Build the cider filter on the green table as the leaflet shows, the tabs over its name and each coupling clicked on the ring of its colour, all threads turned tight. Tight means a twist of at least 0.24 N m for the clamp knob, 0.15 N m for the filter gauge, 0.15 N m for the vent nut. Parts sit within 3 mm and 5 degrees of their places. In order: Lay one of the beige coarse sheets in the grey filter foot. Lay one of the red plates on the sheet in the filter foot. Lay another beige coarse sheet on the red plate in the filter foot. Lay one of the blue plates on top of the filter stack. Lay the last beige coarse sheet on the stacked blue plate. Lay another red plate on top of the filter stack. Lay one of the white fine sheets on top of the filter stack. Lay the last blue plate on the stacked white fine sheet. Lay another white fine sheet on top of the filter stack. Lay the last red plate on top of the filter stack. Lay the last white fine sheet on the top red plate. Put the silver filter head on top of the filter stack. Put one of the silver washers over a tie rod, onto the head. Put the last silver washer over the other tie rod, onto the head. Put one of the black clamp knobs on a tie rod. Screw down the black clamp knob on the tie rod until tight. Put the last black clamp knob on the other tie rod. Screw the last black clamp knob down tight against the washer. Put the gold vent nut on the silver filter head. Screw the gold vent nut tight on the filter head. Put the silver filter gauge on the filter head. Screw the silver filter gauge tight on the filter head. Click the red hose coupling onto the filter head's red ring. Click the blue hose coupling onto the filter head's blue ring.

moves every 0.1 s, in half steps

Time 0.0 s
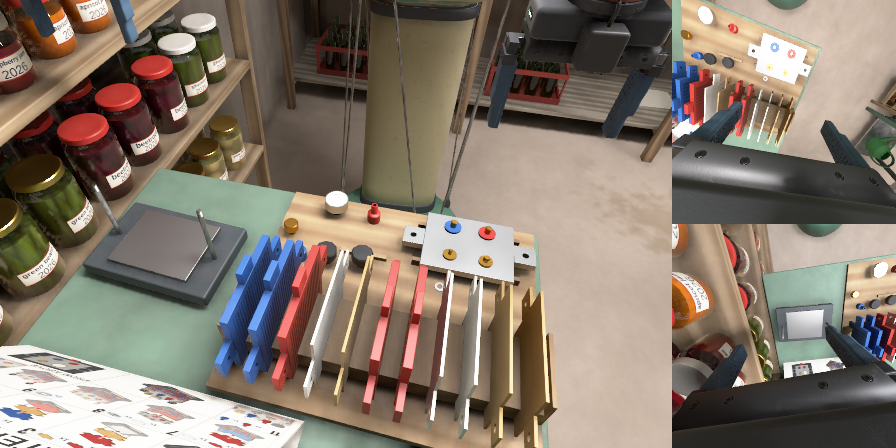C548 R414568396500600500599500484110e500423424 L554572350500600500599500484110e674533383

R498498503 L498498503
R512510507500504496500
R534526513499512490500
R557550521499520481500
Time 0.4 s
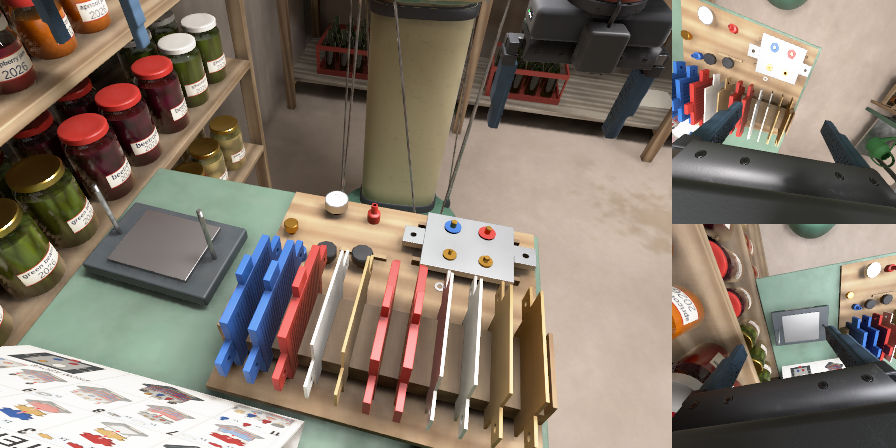C548 R418571397504600500598496479110e499424423 L554572350500600500599500484110e674533383

R573566530500526475500
R585582541501528470500e477546455 L496496502
R587588545501526470500e502572436
R589596551503522470500e515598421
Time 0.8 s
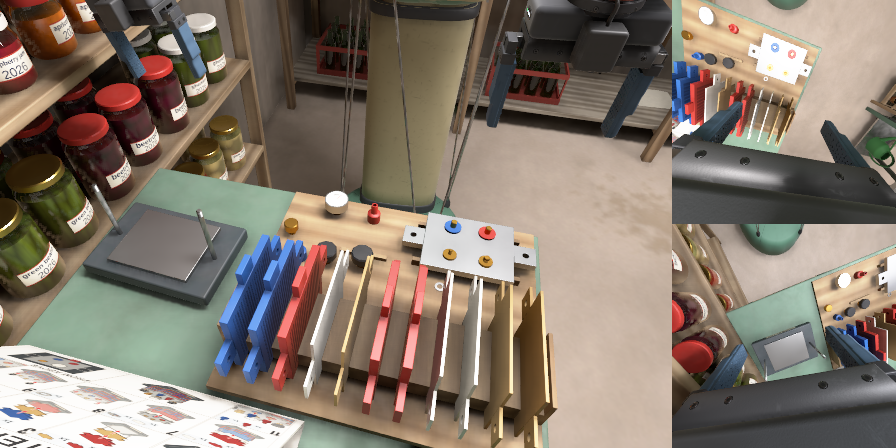C548 R436589405524597498589477461110e496430417 L554572350500600500599500484110e674533383

R585598553503518470500e516614415
R579598559503512470500e514626416
R576600564505506471500e514638418
R567602568504500472500e513646425
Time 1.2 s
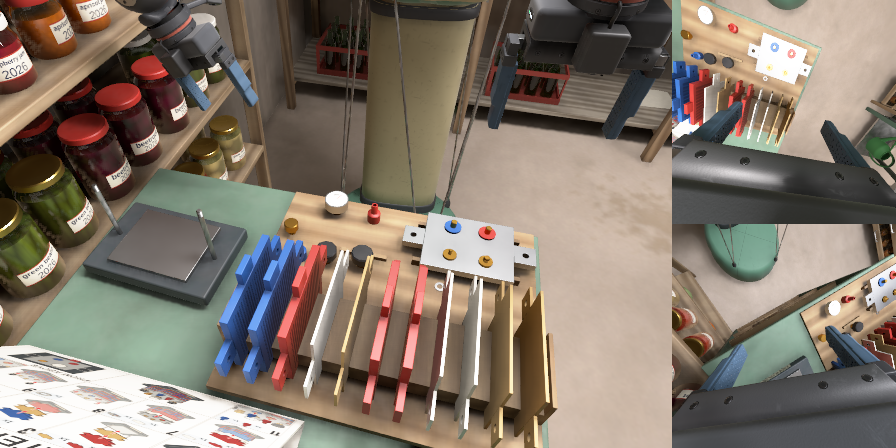C548 R452609416543590499580462453110e499453401 L554572350500600500599500484110e674533383

R562606572505494475500e515658430
R552606574504488477500e511662440
R547606575503482479500e510662450
R539608577502476480500e510668462
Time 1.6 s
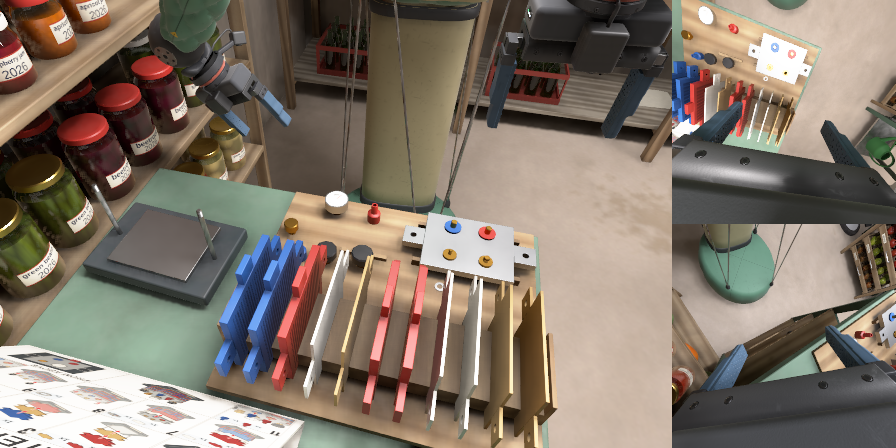C548 R463632431557582507577450460110e501485389 L554572350500600500599500484110e674533383

R532612581501470482500e511666472
R524612578498466483500e507660483
R518614577497462485500e508652493 Le495506497
R511618578495458488500e510648503
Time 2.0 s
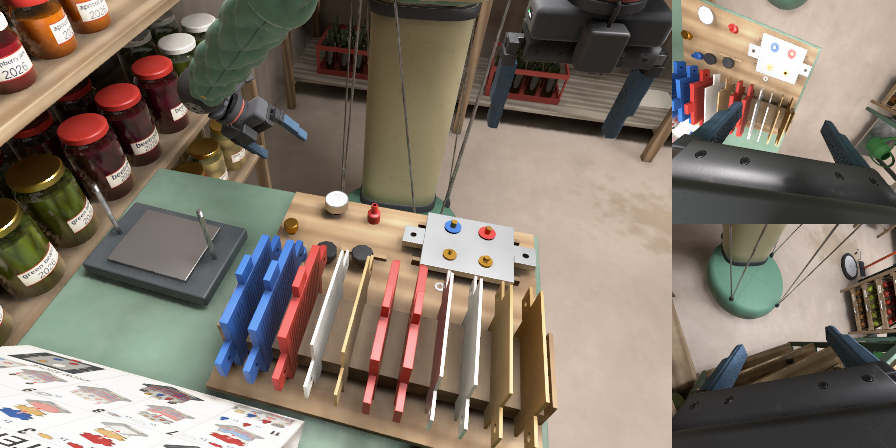C548 R468656447563575521578441480110e502519384 L554572350500600500599500484110e674533383

R506620575493456489500e513640510
R500618569491454488500
R496620567490452490500
R494622563487452490500
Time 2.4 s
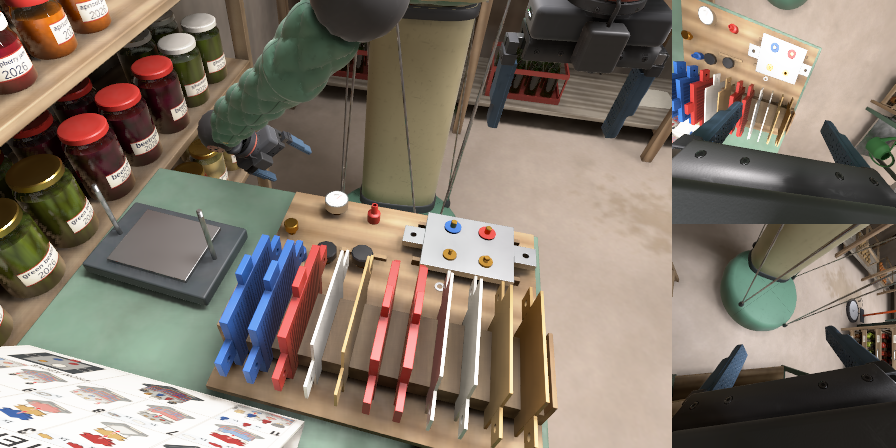C548 R468681461559572537574434510110e503547387 L554572350500600500599500484110e674533383

R491628560484450491500
R488630553482450492500
R487632550480450491500
R487632543480452491500
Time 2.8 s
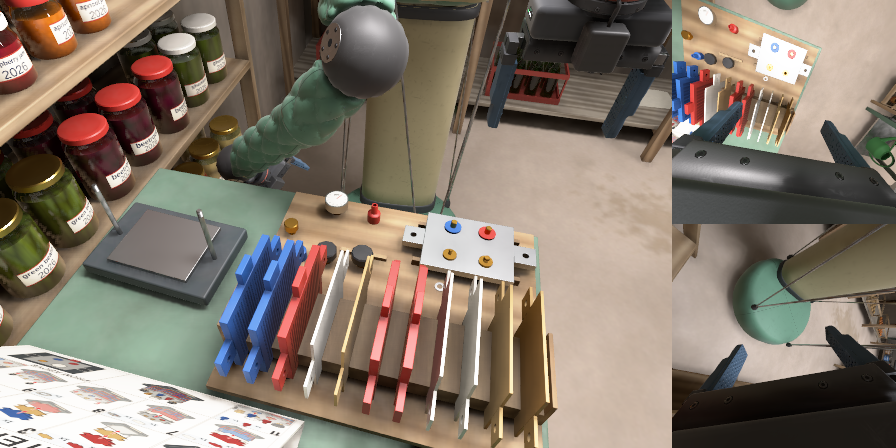C548 R466708472550573547560432542110e506571395 L554572350500600500599500484110e674533383

R485636538477452492500
R487638532475452491500e500596553
R490636526474454490500
R494638519475456488500
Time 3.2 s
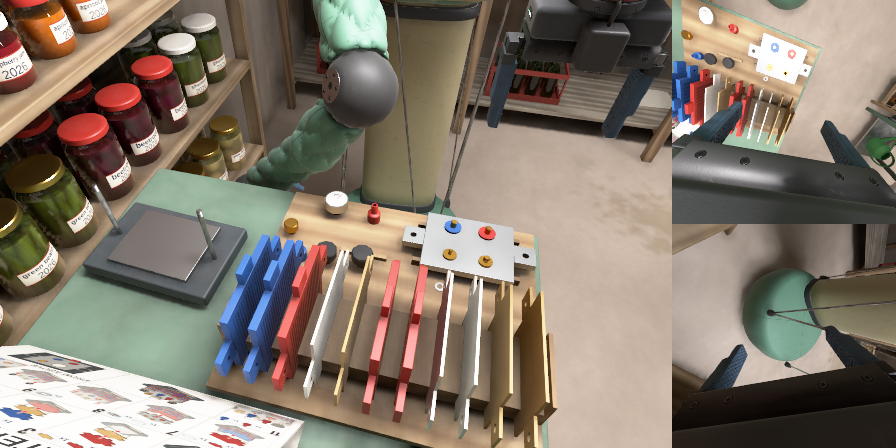C548 R464736478539577550535437570110e505592406 L554572350500600500599500484110e674532383

R495638513475460488500
R496638507472462489500
R497640505470462488500
R501638498471464486500
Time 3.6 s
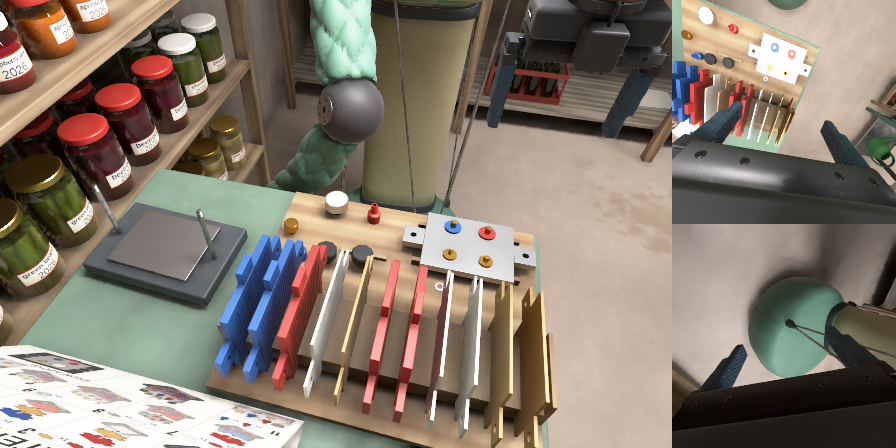C548 R464766479534582545507450586110e502610421 L554572350500600500599500484110e674532383

R503638495472468484500e458586582
R503636490472470484500e447586589
R505640487470470483500
R506630481472474484500e451590626
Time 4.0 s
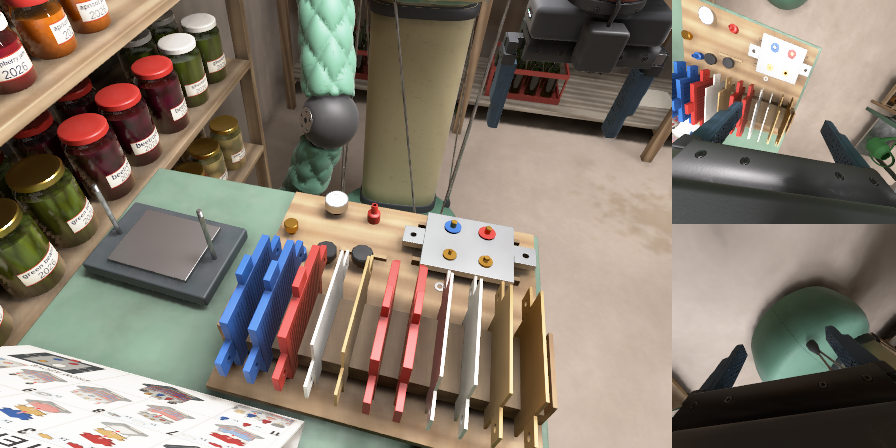C548 R465794477536586537482467593110e493628439 L554572350500600500599500484110e674533383

R502618480474478485500e456590645
R504592484479484488500e456576641
R506564490484488491500e449554618
R507538492490494494500e456532581
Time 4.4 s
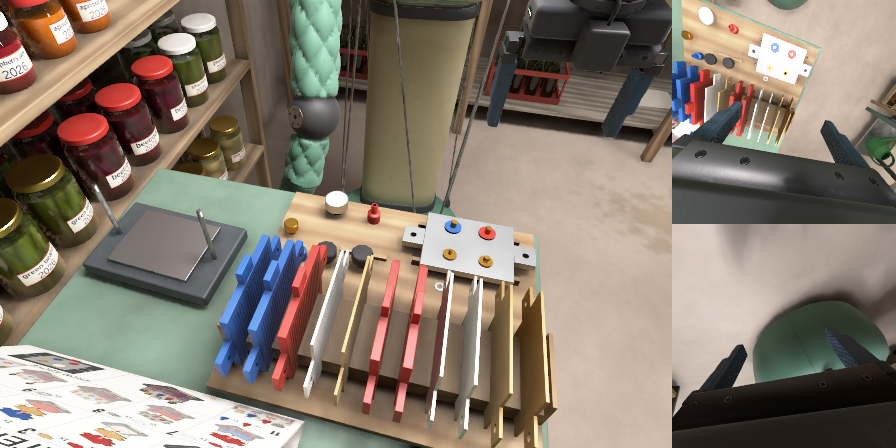C548 R466812474539587531469481593110e483643466 L554572350500600500599500484110e674533383

Re474516541
R499500497
hold
hold
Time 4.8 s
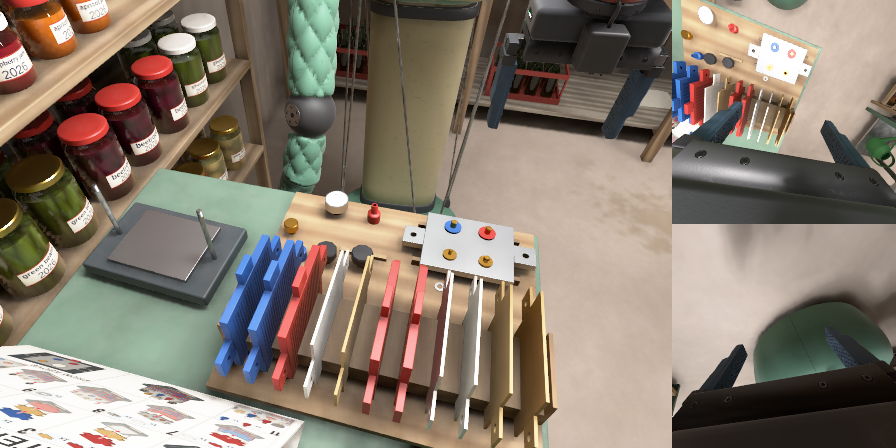C548 R466813474539587530469482593110e481645471 L554572350500600500599500484110e674533383

B500503494
B500510479
B500519460
B500525447
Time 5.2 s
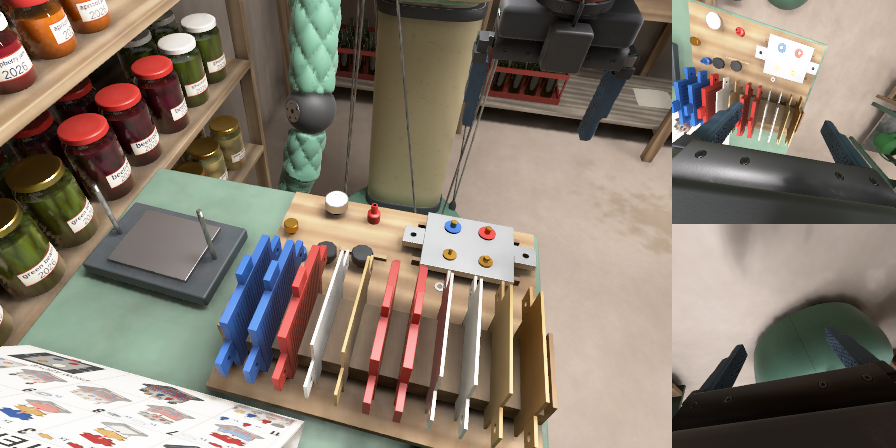C548 R467813480542587527476482595110e482645474 L545572349500600500597500476110e669533376

B501528442
B501527445
B500521456
B500511477
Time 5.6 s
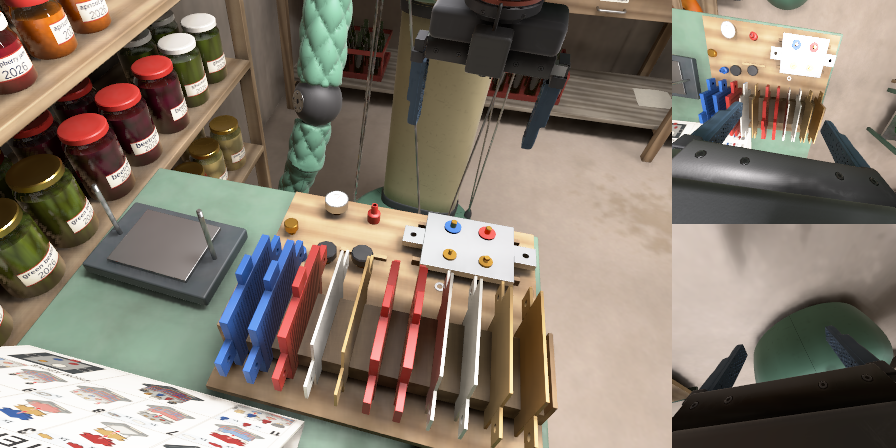C548 R471813489545587521490482598110e485645482 L531572349500600500593500463110e656533357

hold
hold
hold
hold
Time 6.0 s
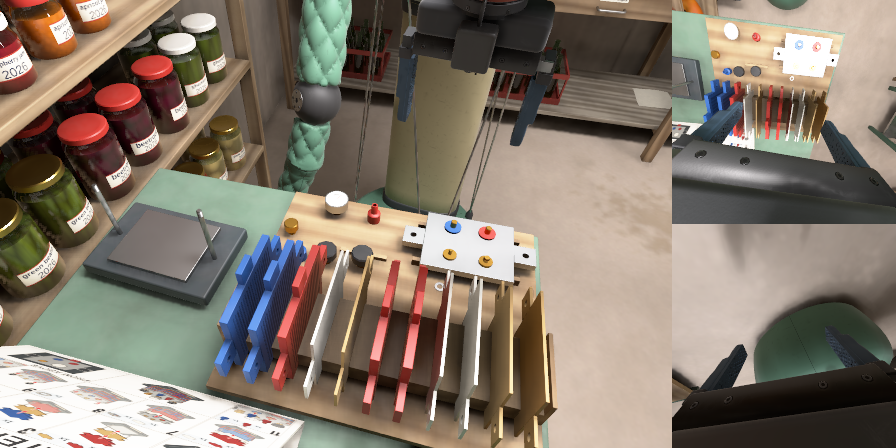C548 R471813490545587520490482598110e485645483 L529572350500600500593500463110e654533355

hold
L501498503
L497498505
L491498508502500504500
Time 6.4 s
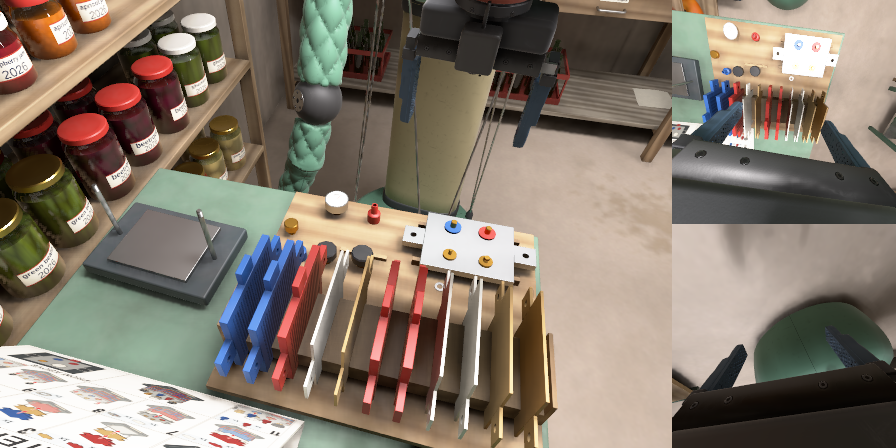C548 R471813489545587521490482598110e485645483 L530572349500600500593500463110e654533356

L485500514506500506500
L480504519508500509500e496512500
L475506523510500510500e494508499
L471506527513498514500e496512500
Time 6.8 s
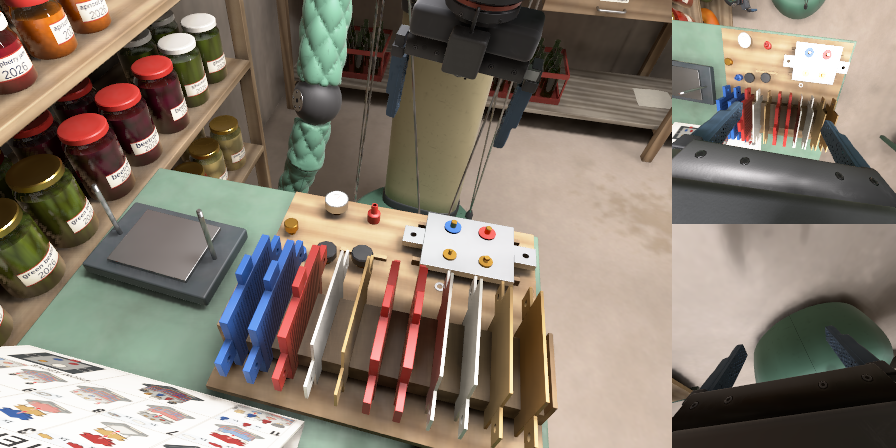C548 R471813489545587521490482598110e485645483 L525574353493600507593509463110e654534356

L463504532516498516500e489516499
L458504538520498521500e493522500
L453502542523496525500e495522501
L449498545525494526500e495524501
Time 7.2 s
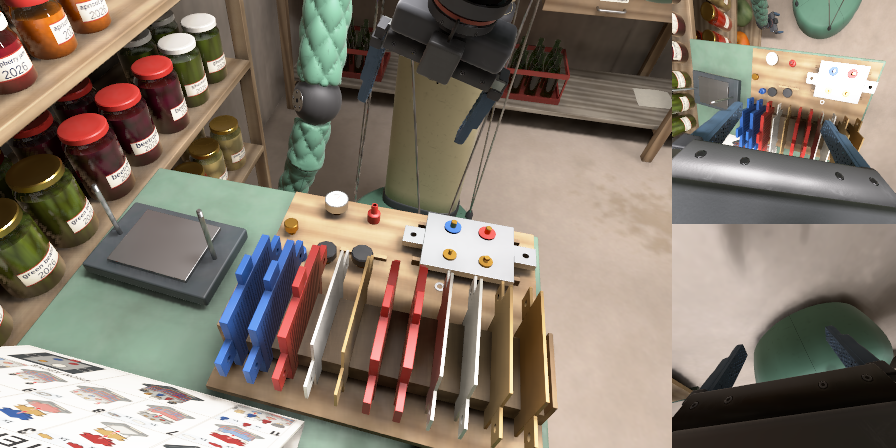C548 R471813489545587521490482598110e485645483 L517575360478595521591528468110e654537356

L444492549528492528500e490526501
L440488549530492529500e490528501
L437482549535488532500e494530503
L436476548537486532500e491534504
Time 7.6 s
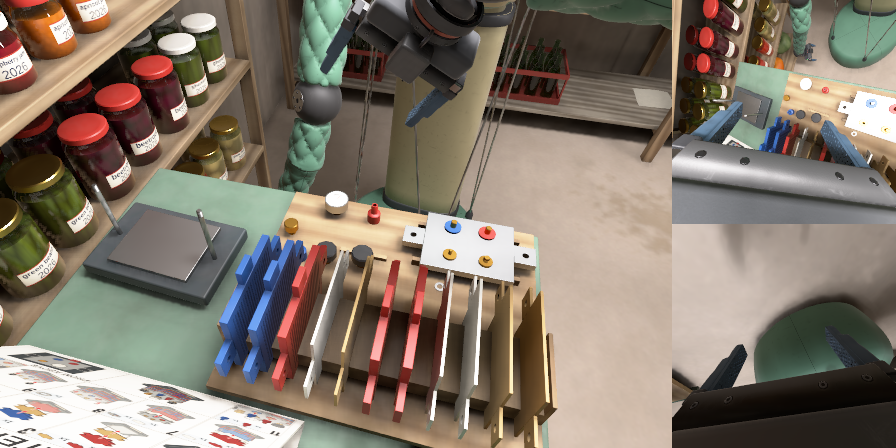C548 R471813489545587521490482598110e485645483 L505572369457582538584552484110e653542356

L436468544538484533500e493536505
L432462539542480535500e493536505
L433454529543476534500e494538506
L435450521546474533500e492542507
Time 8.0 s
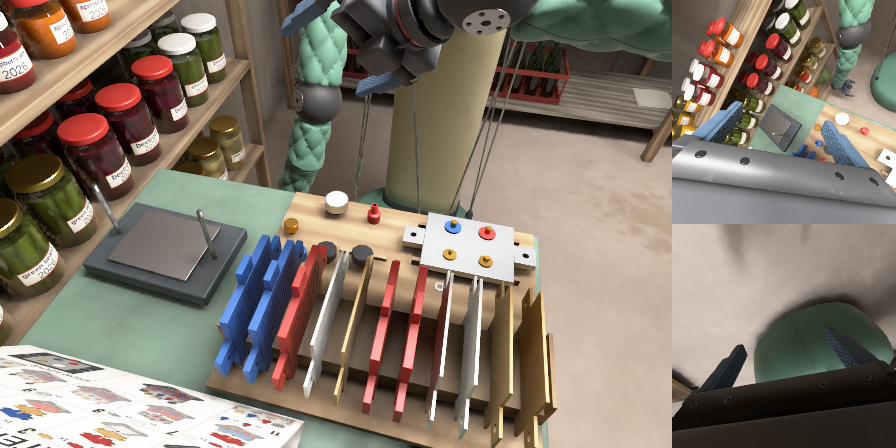C548 R471813489545587521490482598110e485645483 L491565376434555551569571514110e652547357

L437444510549470535500e491544508
L441442494550468533500e492544509
L445442480552464530500e492542509
L449444464553460528500e491546511
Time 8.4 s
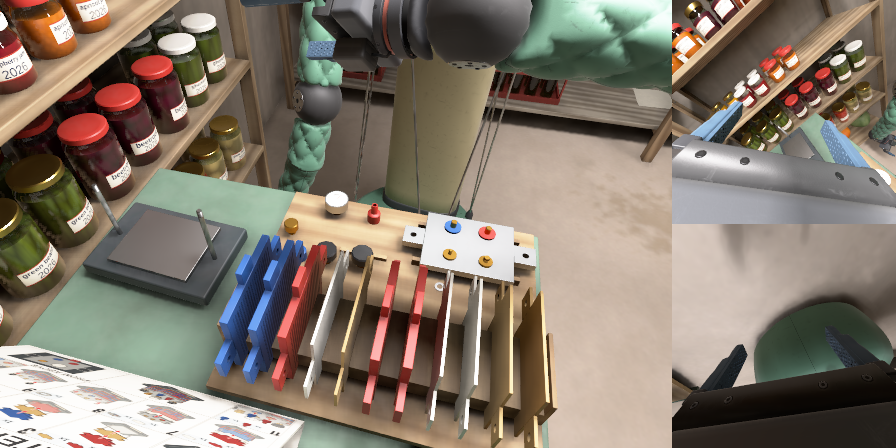C548 R471813489545587521490482598110e485645483 L479553373414520546545571554110e652554359

L455446449554458526500e490544510
L462450434555456525500e490542510
L465452420554454522500e486538508
L471456414552454518500e481530505
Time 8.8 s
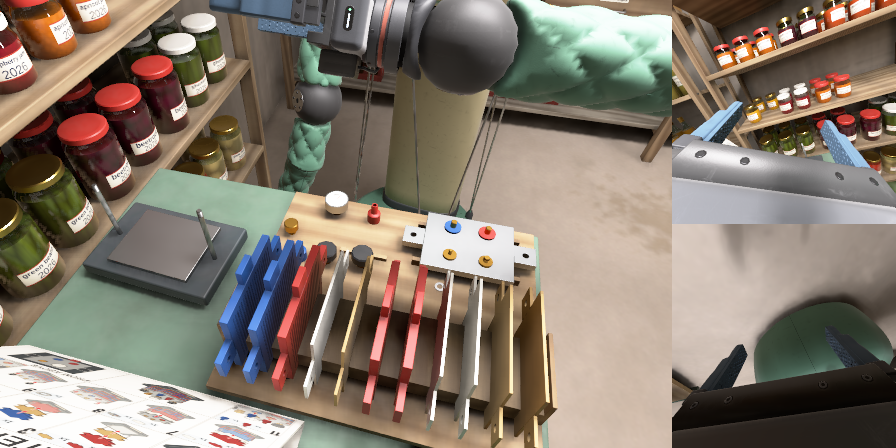C548 R471813489545587521490482598110e485645483 L472544359402493520514549586110e650560361

L476462413548454513500
L482466411545452510500
L488474412541452505500e476502493
L492486417538454501500
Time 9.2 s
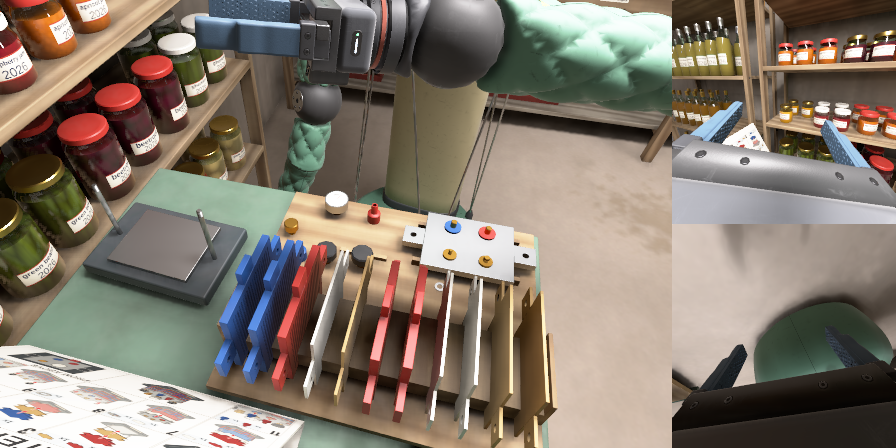C548 R471813489545587521490482598110e485645483 L469539340402486484481520596110e648560360

L499502421537454496500e474498492
L505512427537456491500e475490491
L509526436537456487500e475488491
L515536446535460483500e473490491
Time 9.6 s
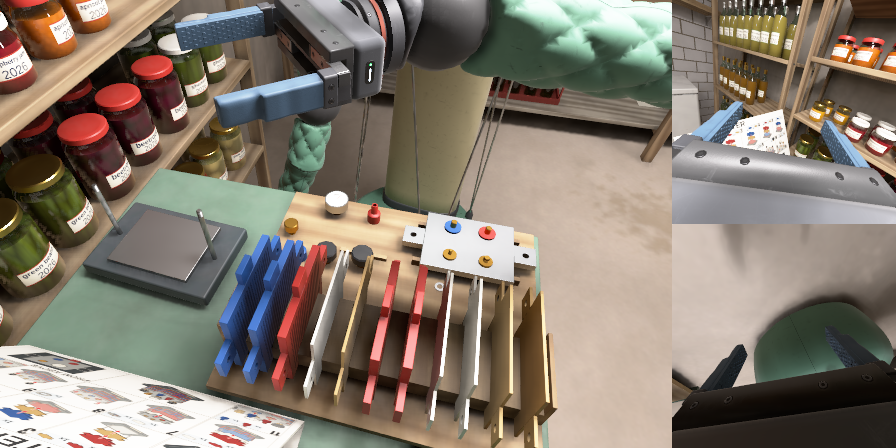C548 R471813489545587521490482598110e485645483 L470543325412501453453497588110e644559358

L519544455534462480500e475486491
L525552464534464476500e478484490
L530554476534466473500e475484491
L535558483534468473500e479490493
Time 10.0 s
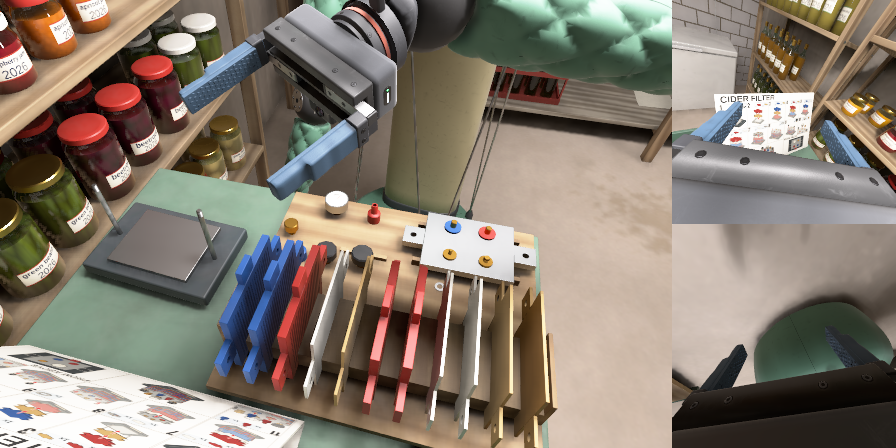C548 R471813489545587521490482598110e485645483 L476554318428528437432487572110e640556357

L537558491534470473500e476492493
L540560495534472473500e478496494
L542558499533472475500e480498495
L545556502532474477500e480506498
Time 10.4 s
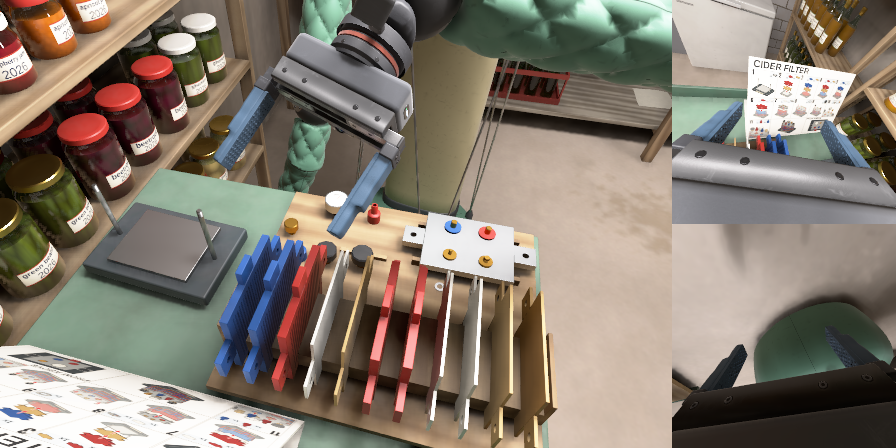C548 R471813489545587521490482598110e485645483 L484567316448554434417486553110e638555356

L543550509532476477500e480506498
L543546513529478477500e482508499
L541540517526480478500e482508499
L537536519525484480500e484510500
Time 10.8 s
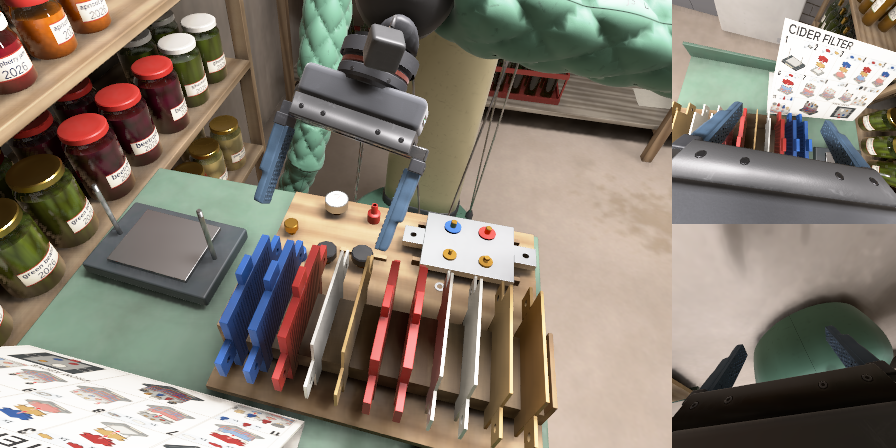C548 R471813489545587521490482598110e485645482 L493577319468574441408490538110e635556356

L535528520524486482500e484508500
L532522521520488481500e484506500
L528518520516490484500e487504499
L522514517514492487500e487506499
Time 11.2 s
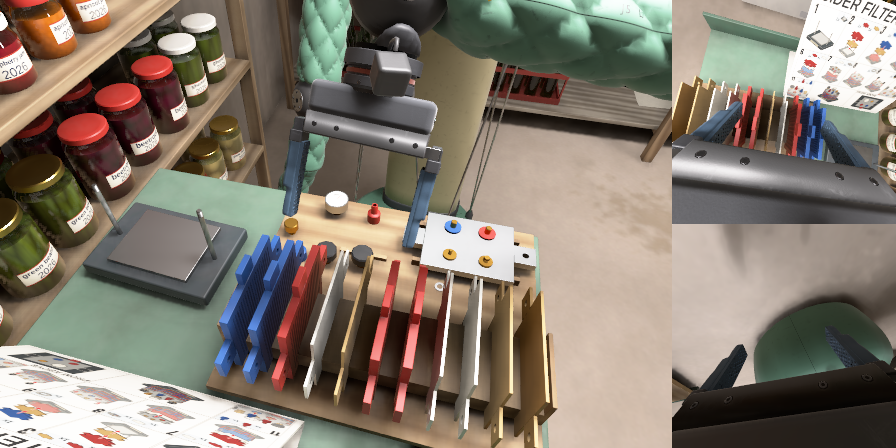C548 R471813490545587521490482598110e485645483 L499582322481584449404496529110e634556356

L519510515513492489500e488508500
L515506513509494492500
L510502510506496494500
L507500508
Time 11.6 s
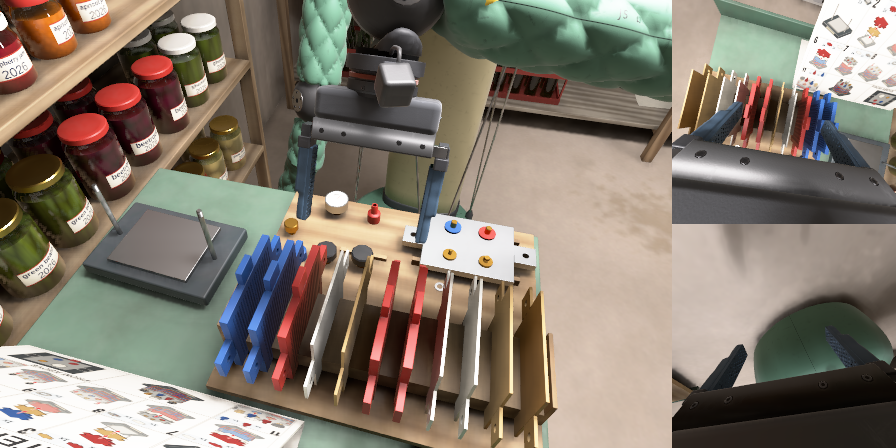C548 R471813489545587521490482598110e485645483 L502584324487588454403499526110e633557356

L502498504
hold
L499498502501500498500
hold
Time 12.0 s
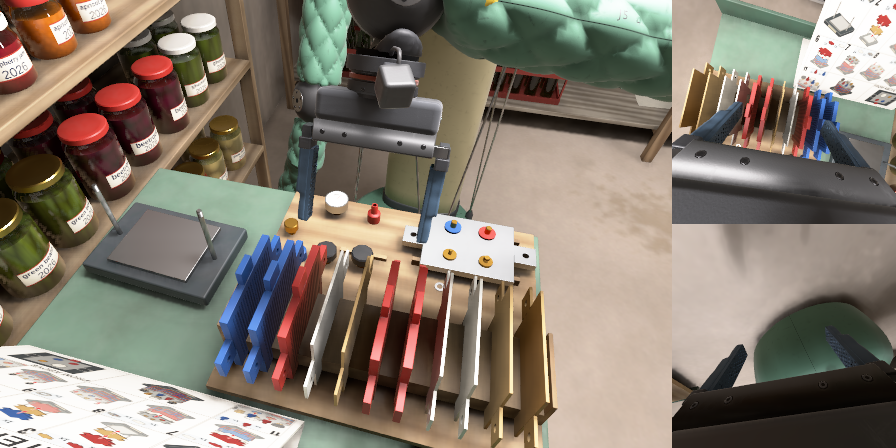C548 R471813489545587521490482598110e485645483 L502584324488588455403500526110e633557356

L499500502500500500460
L501522503500500500460
L500552504500500500460
L500588504500500500460
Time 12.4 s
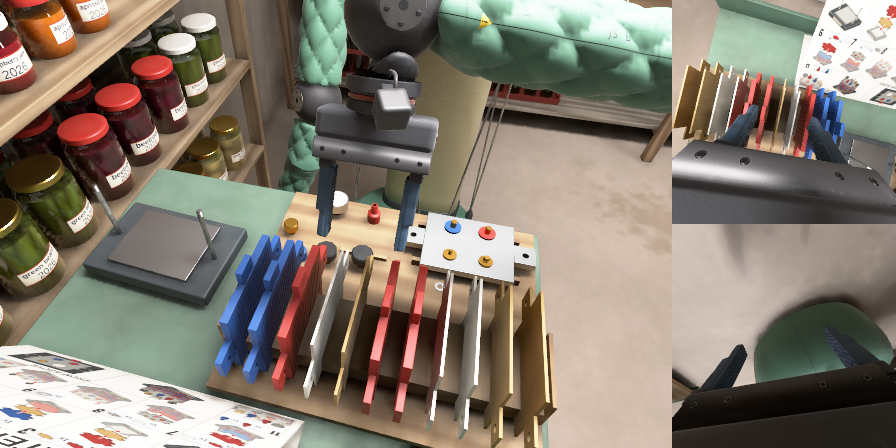C548 R471813489545587521490482598110e485645483 L502591324488588455403500526060e633559356

L499612506500500500460
L500600504498500499470
L500572504
L500538504
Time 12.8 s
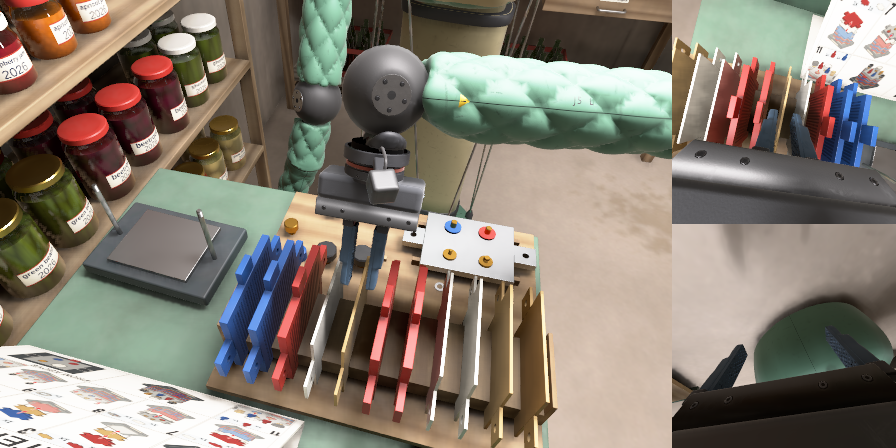C548 R471813489545587521490482598110e485645483 L502611325489588455403501525019e634568360

L500512504
hold
hold
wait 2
L498496503
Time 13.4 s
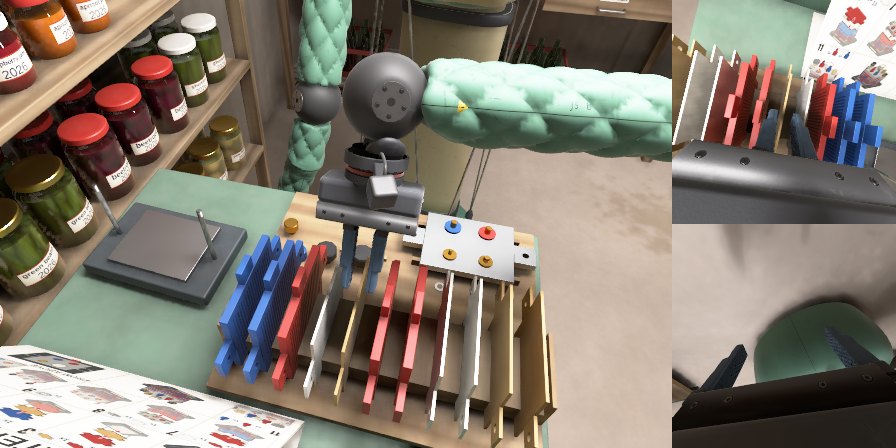C548 R471813489545587521490482598110e485645483 L502611325489588455403501525019e634569360

L497494505
hold
hold
hold
L500520500
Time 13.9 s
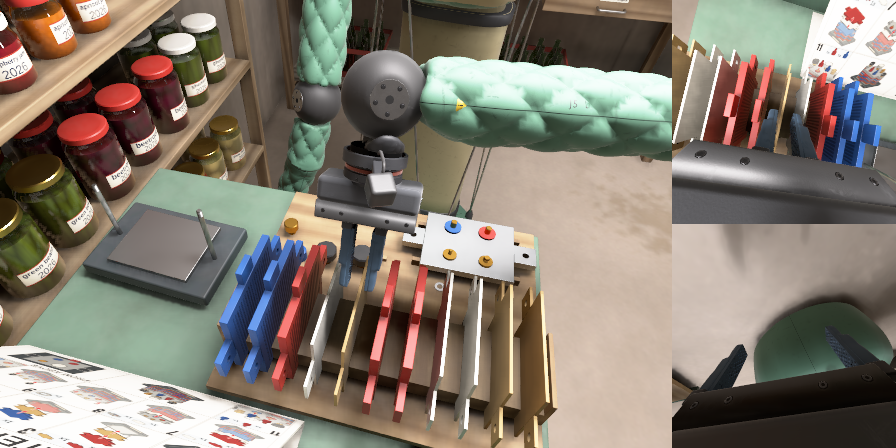C548 R471813489545587521490482598110e485645483 L502611325489588455403501525019e634569360

L500542500
L502554501501500503500
L502546501501500503481
L502526501
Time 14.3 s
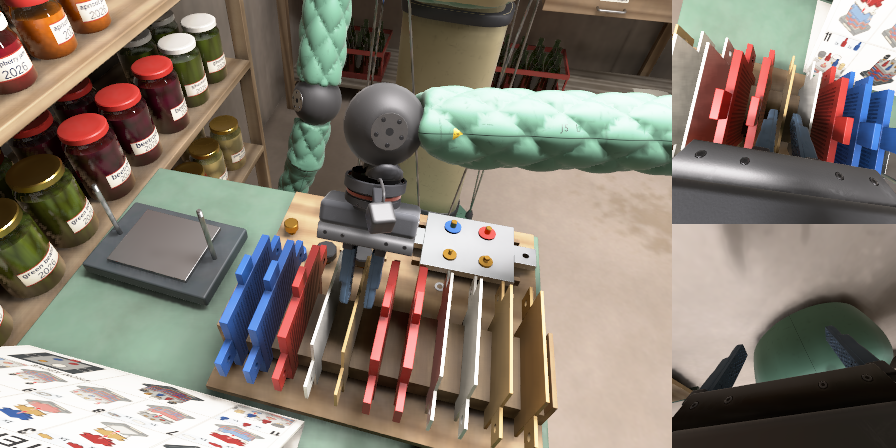C548 R471813489545587521490482598110e485645483 L502621325488588455403499525019e635573362

L499508502
hold
L499492502
L499470502
